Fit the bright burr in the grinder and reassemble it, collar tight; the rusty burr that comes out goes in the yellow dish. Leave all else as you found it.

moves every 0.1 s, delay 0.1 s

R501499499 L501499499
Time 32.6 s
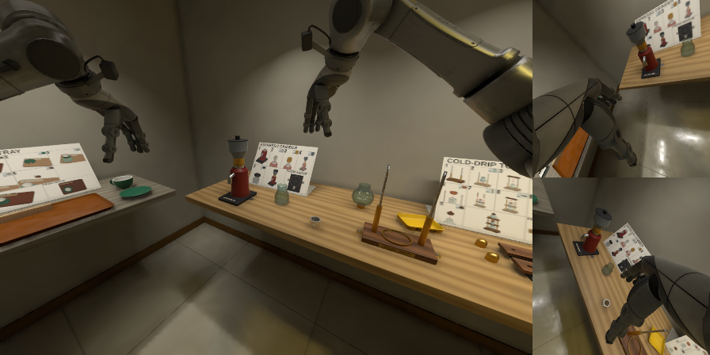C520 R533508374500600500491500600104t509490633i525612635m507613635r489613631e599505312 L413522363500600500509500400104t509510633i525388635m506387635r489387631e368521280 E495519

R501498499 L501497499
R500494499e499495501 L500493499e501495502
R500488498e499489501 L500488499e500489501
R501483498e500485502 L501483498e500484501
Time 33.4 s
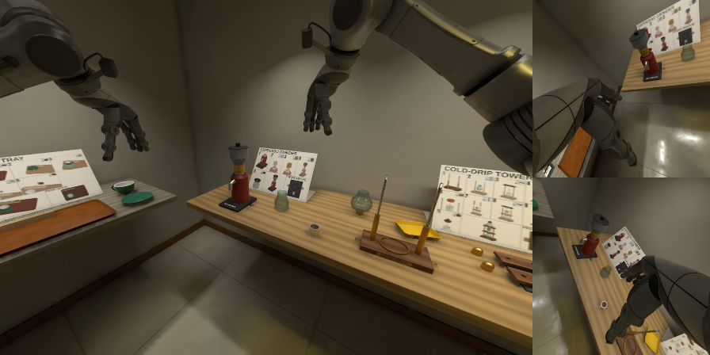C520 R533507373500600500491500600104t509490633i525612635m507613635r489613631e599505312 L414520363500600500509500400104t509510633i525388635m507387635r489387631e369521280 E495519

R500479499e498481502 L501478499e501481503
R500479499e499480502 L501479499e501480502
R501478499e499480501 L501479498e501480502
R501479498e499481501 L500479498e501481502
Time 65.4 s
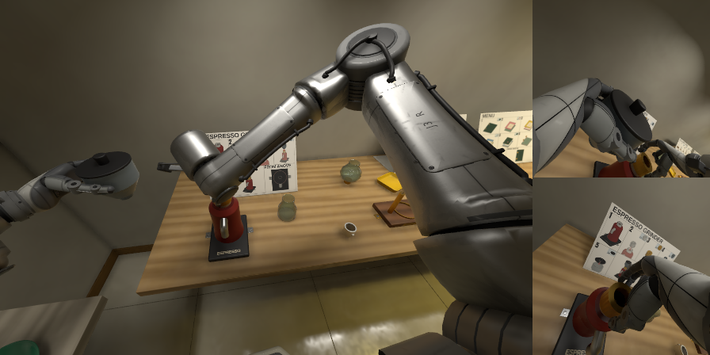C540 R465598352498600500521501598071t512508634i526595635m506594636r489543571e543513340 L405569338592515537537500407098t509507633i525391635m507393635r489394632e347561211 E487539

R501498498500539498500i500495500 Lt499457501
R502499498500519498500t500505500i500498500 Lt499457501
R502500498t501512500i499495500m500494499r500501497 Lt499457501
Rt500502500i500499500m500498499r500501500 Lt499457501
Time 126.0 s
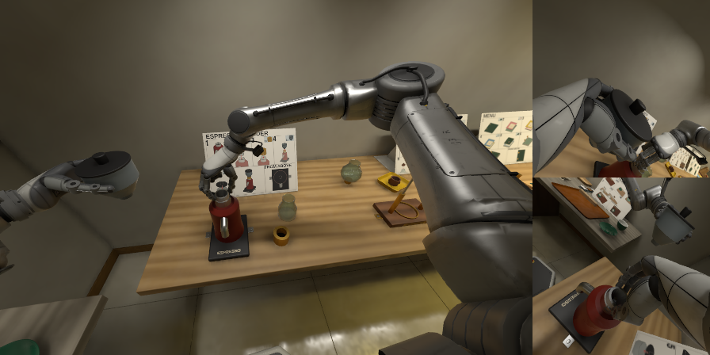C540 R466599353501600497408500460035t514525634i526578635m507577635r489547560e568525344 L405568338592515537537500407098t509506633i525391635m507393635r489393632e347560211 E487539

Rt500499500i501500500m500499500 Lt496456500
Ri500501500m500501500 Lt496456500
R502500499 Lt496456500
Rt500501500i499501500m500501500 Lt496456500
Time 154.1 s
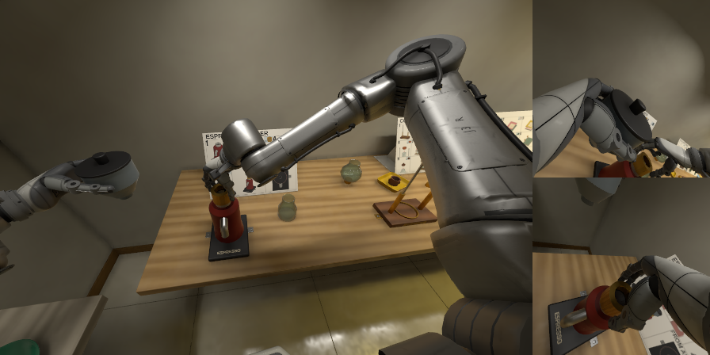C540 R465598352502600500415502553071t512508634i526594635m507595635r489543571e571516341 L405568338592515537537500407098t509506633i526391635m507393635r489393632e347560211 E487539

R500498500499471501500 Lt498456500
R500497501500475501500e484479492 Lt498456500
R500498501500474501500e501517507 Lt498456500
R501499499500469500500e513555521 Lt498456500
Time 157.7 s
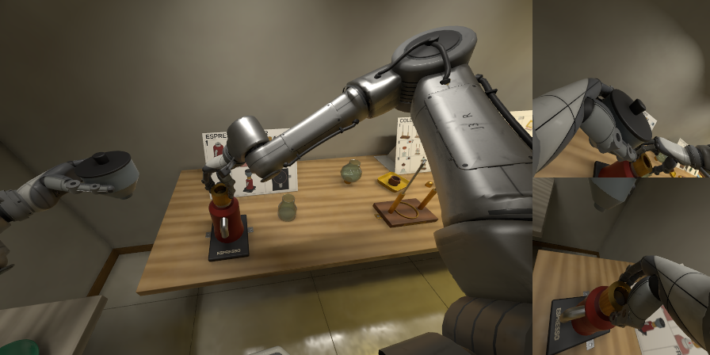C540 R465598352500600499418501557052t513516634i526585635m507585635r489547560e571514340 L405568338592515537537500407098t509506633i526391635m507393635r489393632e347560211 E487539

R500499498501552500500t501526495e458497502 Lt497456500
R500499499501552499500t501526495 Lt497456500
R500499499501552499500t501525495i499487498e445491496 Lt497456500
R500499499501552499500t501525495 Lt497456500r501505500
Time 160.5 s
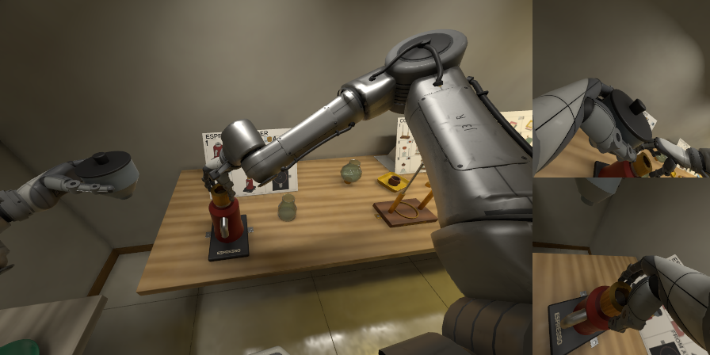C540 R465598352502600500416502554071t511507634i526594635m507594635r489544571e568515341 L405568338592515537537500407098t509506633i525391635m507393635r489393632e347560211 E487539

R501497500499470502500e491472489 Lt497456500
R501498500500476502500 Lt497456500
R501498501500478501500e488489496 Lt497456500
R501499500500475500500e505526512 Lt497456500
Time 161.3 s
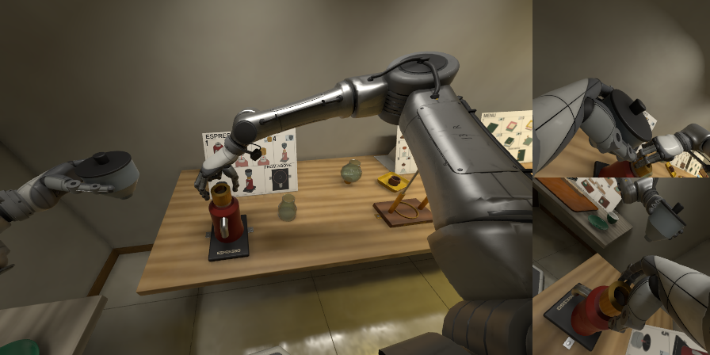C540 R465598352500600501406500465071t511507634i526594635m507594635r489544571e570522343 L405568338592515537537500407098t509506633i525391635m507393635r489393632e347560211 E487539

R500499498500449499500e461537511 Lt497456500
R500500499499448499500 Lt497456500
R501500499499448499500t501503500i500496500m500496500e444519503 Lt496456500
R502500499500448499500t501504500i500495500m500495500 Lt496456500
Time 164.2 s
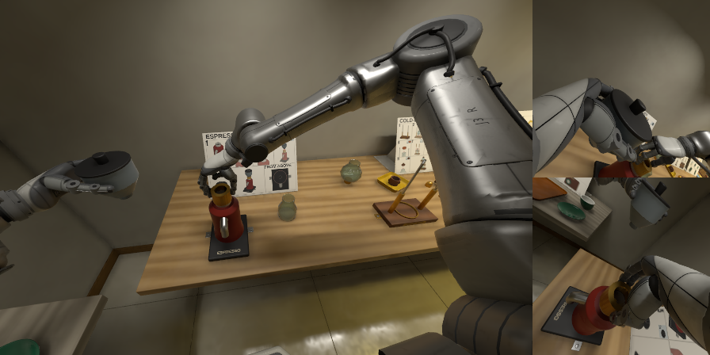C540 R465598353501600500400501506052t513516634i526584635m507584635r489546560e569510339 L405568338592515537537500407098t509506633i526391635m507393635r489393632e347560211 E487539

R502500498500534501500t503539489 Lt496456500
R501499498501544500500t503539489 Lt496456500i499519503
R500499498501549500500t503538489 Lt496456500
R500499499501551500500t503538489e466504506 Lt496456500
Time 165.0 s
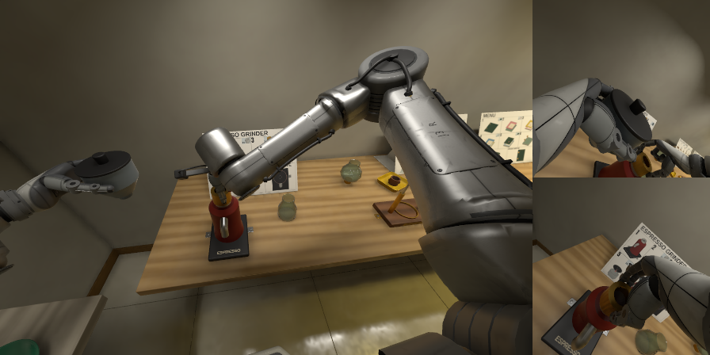C540 R465598352499600499479501598052t513516634i526584635m507584635r489546560e556520343 L405568338592515537537500407098t509506633i526391635m507393635r489393632e347560211 E487539

R501499499500528499500t503539489e469497496 Lt496456500
R501499499500523499500t503539489e474492494 Lt496456500
R500499499500518499500t503538489m500483495e477491493 Lt496456500
R500499499500514498500t502538489i497482496 Lt497456500
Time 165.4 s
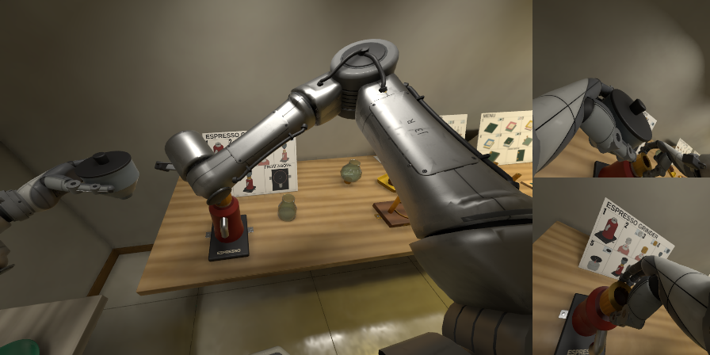C540 R465598352499600500523500597051t513516634i527584635m507584635r489546560e543517342 L405568338592515537537500407098t509506633i526391635m507393635r489393632e347560211 E487539

R501498499500512499500t502538490 Lt497456500
R502498499500511499500t502537490i496483497 Lt497456500r502506501
R502499499500509499500t502537490 Lt497456500m499519499
Rt503536491i496484497m498483496 Lt497456500
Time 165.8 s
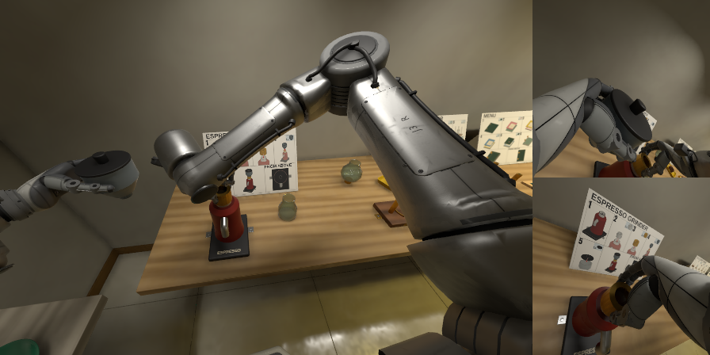C540 R465598352500600500538500593051t513516634i528583635m508585635r489546560e539516340 L405568338592515537537500407098t509506633i526391635m507393635r489393632e348560211 E487539

Rt503536491 Lt497456500r501506501
Rt503535491 Lt497456500
Rt502533493i496485498m498483496 Lt497456500i498519503
Rt501516498i497493499m499492499 Lt497456500
Rt500500499i499500500m501500500 Lt497456500
Rt500500499i500501500m500501500 Lt497456500
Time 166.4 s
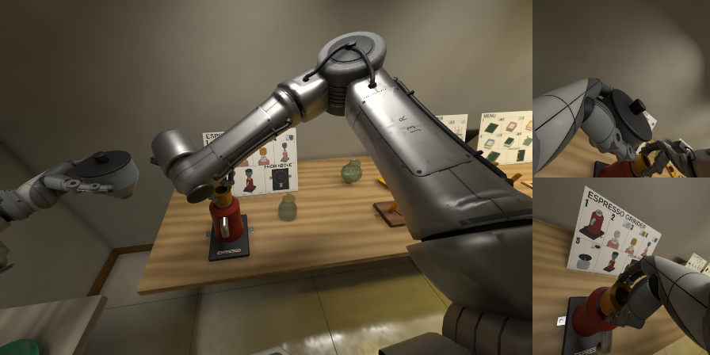C540 R465598352500600500540500592053t513515634i529583635m508585635r489546560e538516340 L405568338592515537537500407098t509506633i526391635m507393635r490393632e348560211 E487539

Rt500500499m500501500 Lt497456500
Rt500500501i500501500m500501500 Lt497456500
Rt500500501i500501500m500502500 Lt497456500
Rt499496500i500505500m500505500r500499501 Lt497456500
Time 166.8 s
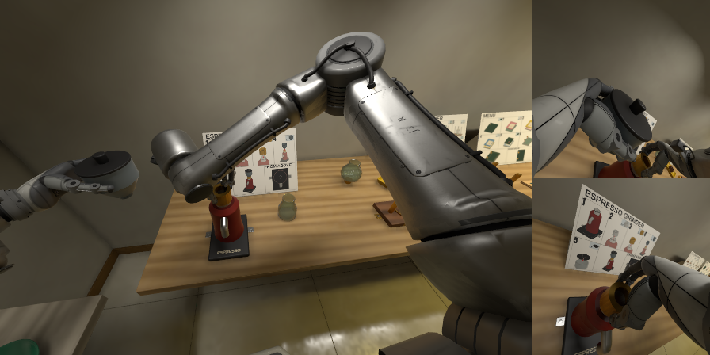C540 R466598352501600500542499591057t512513634i529585636m508587635r489546560e537516340 L405568338592515537537500407098t509506633i526391635m507393635r490393632e348560211 E487539

Rt499495500i498507500m499507500r500498505 Lt497456500
Rt500497500i498505500m499504500r500499507 Lt497456500
Rt500501500i498501500m499501500r500500507 Lt497456500
R501491499t500498500i499503500m499502500r500499506 Lt497456500
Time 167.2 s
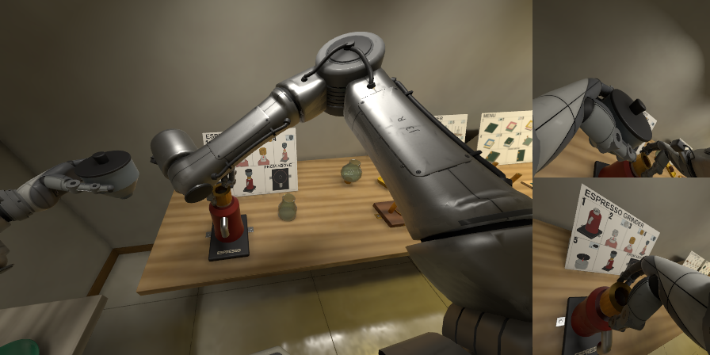C540 R466598352501600500542500591067t512509634i527591636m507593635r489545566e537516340 L405568338592515537537500407098t509506633i526391635m507393635r490393632e348560211 E487539

R501479499i499503500 Lt497456500
R504472499500499501500i499503500r500499503 Lt497456500
R508470500500497501500 Lt498456500
R517476501500490500500 Lt498456500
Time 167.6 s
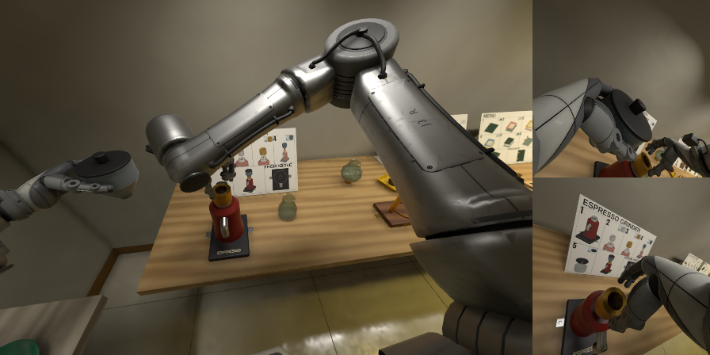C540 R466589352500600500541500591071t512507634i526594636m507595635r489544571e540512339 L405568338592515537537500407098t509506633i526391635m507393635r490393632e348560211 E487539

R525484502500479499500 Lt498456500
R533490503500472500500e557496501 Lt498456500
R539494503499468500500 Lt498456500
R542495503499466500500 L510499500t498456500
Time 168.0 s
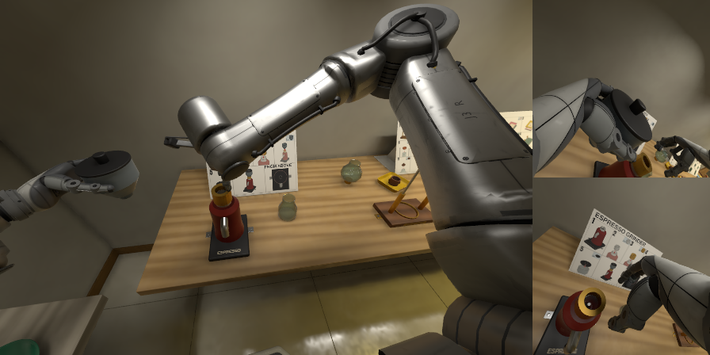C540 R477583354500600500509500600071t511507634i526594636m507595635r489544571e557508339 L405568338592515537537500407098t509506633i526391635m507393635r490393632e348560211 E487539

R543495503500466501500 L522499503t498456500
R543495503500466501500 L534499507t498456500
R543495504499466500500e572510473 L544498509t498456500
R542495504499466500500e565506467 L548498510t498456500
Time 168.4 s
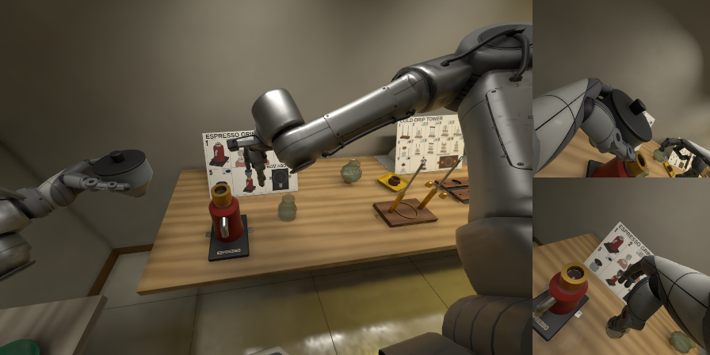C540 R495581355501600501459500591071t511507634i526594636m507595635r489544571e590512334 L416568341592515537537500407098t509506633i526391635m507393635r490393632e347567215 E487539

R542494504499466501500 L549498509t498456500
R542494504499466501500 L549499509t498456500
R543494504499466500500 L549499510t498456500r500506501e516534545
R539495504499468500500 L549498510t498456500e520530548
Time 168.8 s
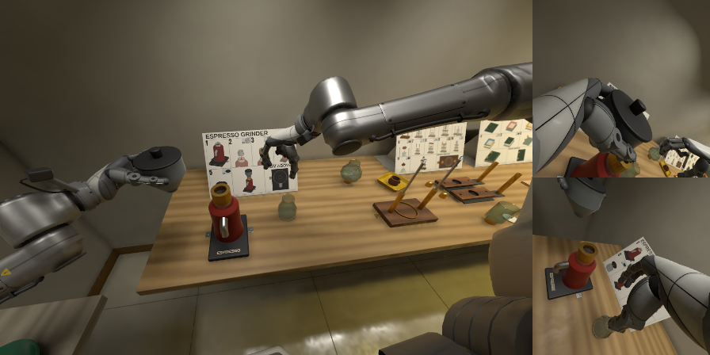C540 R513579357501600500419501559071t511507634i526594636m507595635r489544571e615514319 L437568346592515537537500407098t509506633i526391635m507393635r490393632e351585232 E487539

R534495504499472501500 L548498510t498456500r501506501
R526495502499478501500 L546499509t498456500
R518496501499484500500 L543499508t498456500
R510497500499491500500 L534502506t498456500
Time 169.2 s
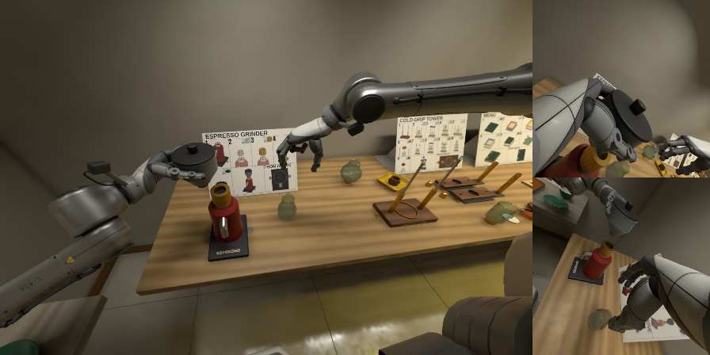C540 R526577359500600501403500524071t511507634i526594636m507595635r489544571e625515309 L457568351592515537537500407098t509506633i525391635m507393635r489393632e361599252 E487539

R504498499 L522505504t498456500
L512508501t498456500
L505510499t498456500e504506500
L501508498t498456500e500502497
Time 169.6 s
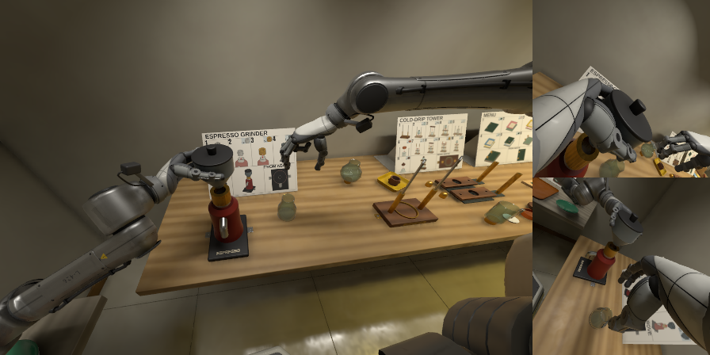C540 R528577359500600500402500519071t511507634i526594636m507595635r489544571e625516308 L466571353592515537537500407098t509506633i525391635m507393635r489393632e370606261 E487539

L500503499500501500500t498456500e500501499
Lt498456500
Lt498456500
Lt498456500
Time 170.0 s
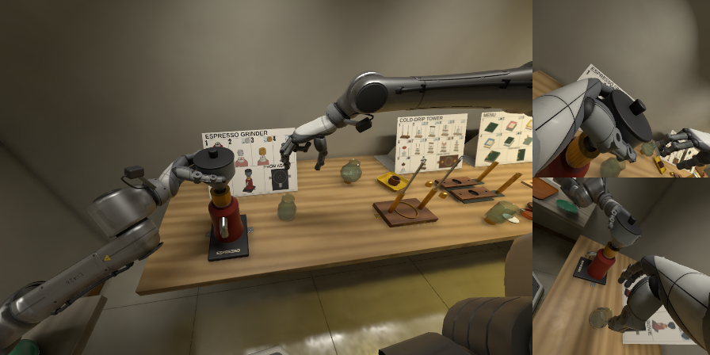C540 R528577359500600500402500519071t511507634i526594636m507595635r489544571e625515308 L466573353592515536537500407098t509506633i525391635m507393635r489393632e370607260 E487539

Lt498456500
Lt498456500
Lt498456500
Lt498456500
Lt498456500
L499499498t498456500
R499500498 L498499498t498456500
L498499499t498456500
R499499499 Lt498457500
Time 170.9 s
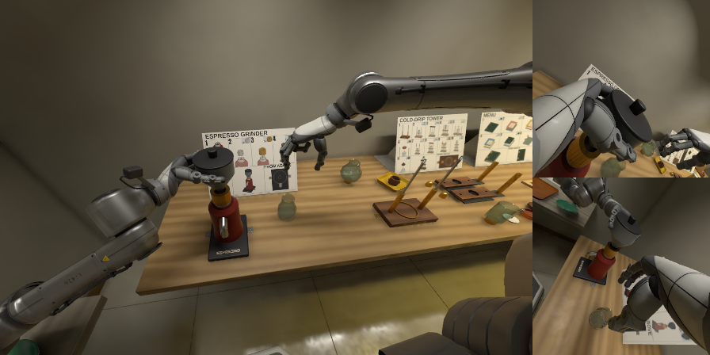C540 R527577359500600500402500519071t511507634i526594636m507595635r489544571e625515308 L466573353592515536537500407098t509506633i525391635m507393635r489393632e370607260 E487539

Lt498457500
Lt498456500
Lt498456500
L501499498500500499500t498457500i499519503
L501500498t498457500
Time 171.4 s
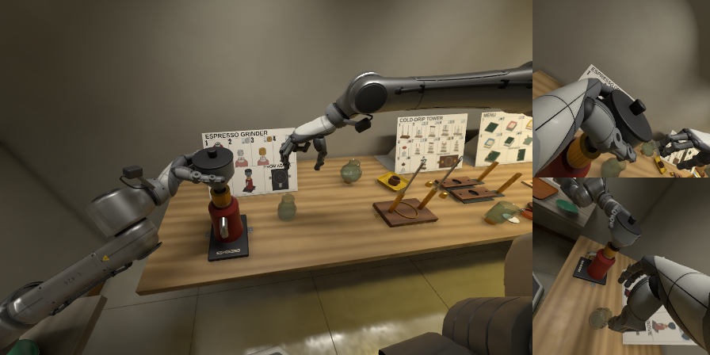C540 R527577359500600500402500519071t511507634i526594636m507595635r489544571e625515309 L465573353592515536537500407098t509506633i525391635m507393635r489393632e370607260 E487539

L500502498499500499500t498457500
L500504498t498457500
L500505498t498457500
L500505499t498457500
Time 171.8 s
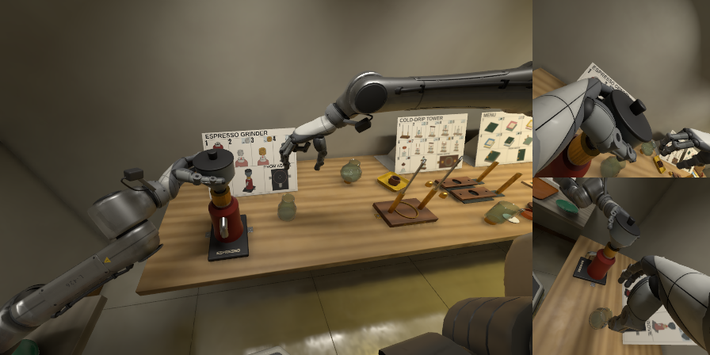C540 R527577359500600500402500519071t511507634i526594636m507595635r489544571e625515309 L466574352592514536537499407098t509506633i526391635m507393635r489393632e370608259 E487539

L500504499t498457500
L500504499t498457500
L500505499t498457500
L500505498t498457500
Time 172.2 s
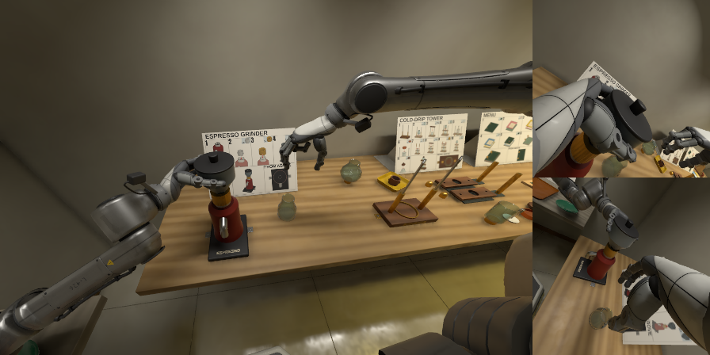C540 R527577359500600500402500519071t511507634i526594636m507595635r489544571e625515309 L466577353592514536537499407098t509506633i526391635m507393635r489393632e371610258 E487539

L500504498t498457500
L500504499t498457500
L500505499t498457500
L500504499t498457500
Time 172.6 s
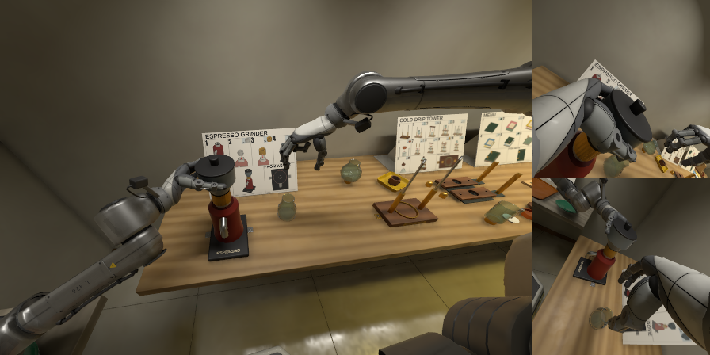C540 R527577359500600500402500519071t511507634i526594636m507595635r489544571e625515309 L466579352592514536537499407098t509506633i526391635m507393635r489393632e372612256 E487539

L500503499t498457500
Lt498457500
L500499500t498457500
Lt498457500
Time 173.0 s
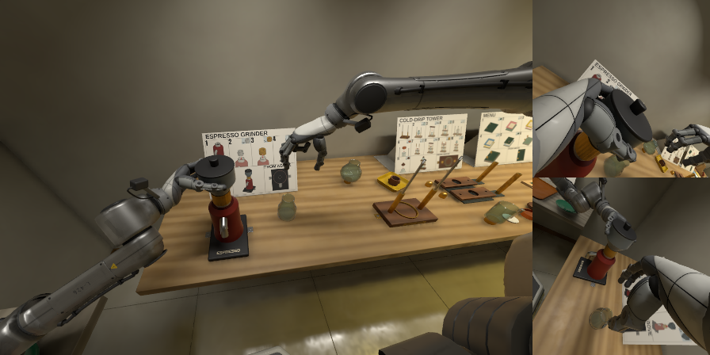C540 R527577359500600500402500519071t511507634i526594636m507595635r489544571e625516309 L466580352592514536537499407098t509506633i526391635m508393635r490393632e372613256 E487539

Lt498457500
Lt499457500
Lt499457500
Lt499457500
Lt499478502i499510502m499510500r500503500
L501500499t500499500i500500501m500501500r500500501
Lt500501500i500499500m500499500r500499500
hold
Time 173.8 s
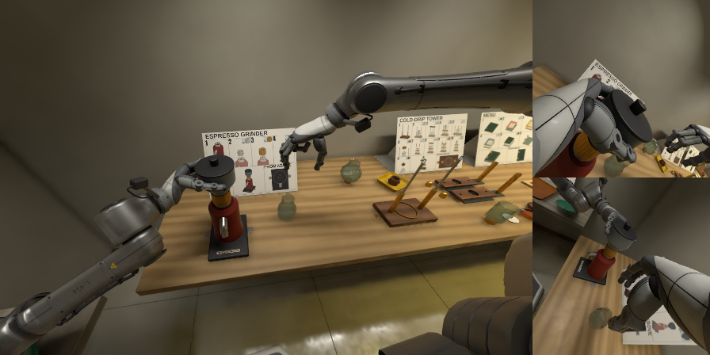C540 R527577359500600500402500519071t511507634i526594636m507595635r489544571e625515309 L466579353592514536537499407100t509507633i526389634m507392635r490393632e372612256 E487539

Lt500499501i499502501m500499500r500499500
Lt500499501i499500501m500499500r500498500
Lt500502500i499498500m500495500r500495499
Lt500504498i498497498m499492498r500491496
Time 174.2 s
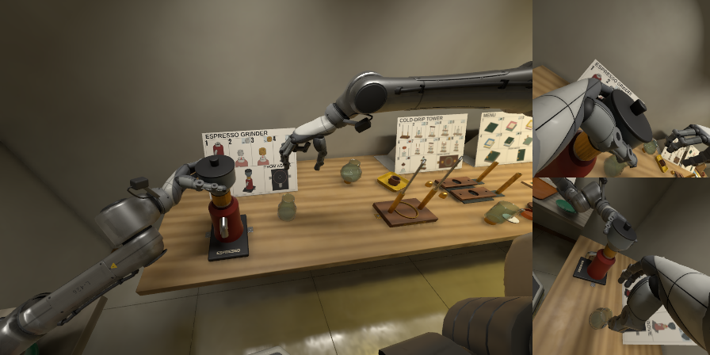C540 R527577359500600500402500519071t511507634i526594636m507595635r489544571e625515309 L466580352592514536537499407104t508512632i527384634m508390635r490390632e372612256 E487539

Lt500504497i498495497r499492496
Lt500504497m499496498r499495498
Lt500501499i499494496
Li499495496
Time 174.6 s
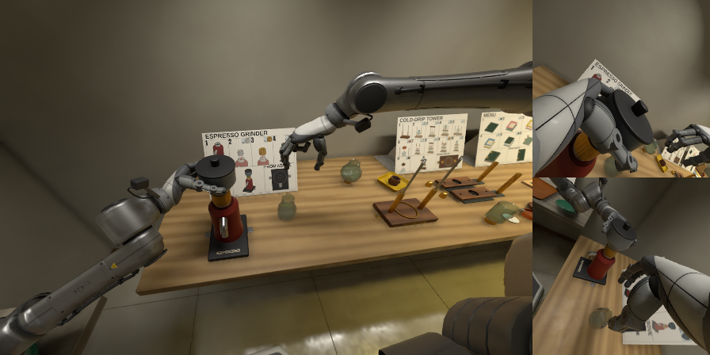C540 R527577359500600500402500519071t511507634i526594636m507595635r489544571e625515309 L466580352592514536537499407104t508517629i525382633m507382633r489382628e372612256 E487539

L495499496t500501499i500494494m500497498r500497498
L485499493t499506497i500493493m500493496r500494496
L477499490t499510496i501493494m500491493r500492494
L474498488t499509497m500492494r500492494
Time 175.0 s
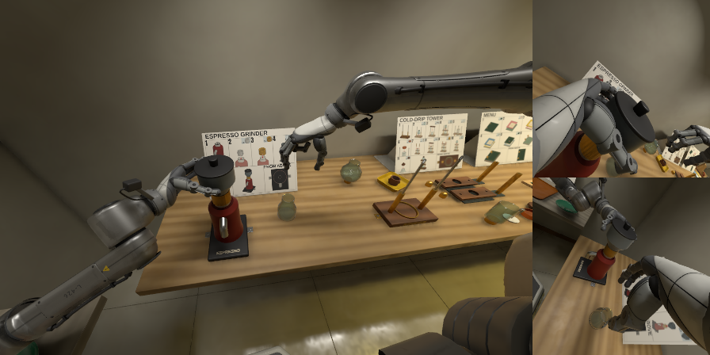C540 R527577359500600500402500519071t511507634i526594636m507595635r489544571e625515309 L462580351592514536537499407104t508520628i524375626m507377630r489377626e370611253 E487539

L472497488i500498499
L471495488i500499500m500498499
L470493487e479475472
L468490486e478470470
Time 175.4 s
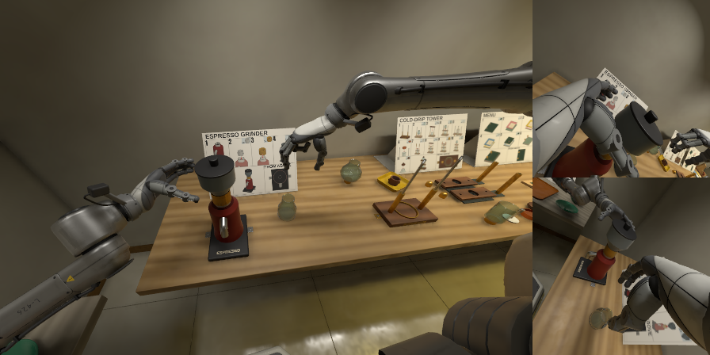C540 R527577359500600500402500519071t511507634i526594636m507595635r489544571e625516309 L449578346592514536537498407104t507527625i525371624m507371625r488371621e362605242 E487539

L466488486e480468470
L467488487e482468470
L473489489e487472476
L481492491e492479483
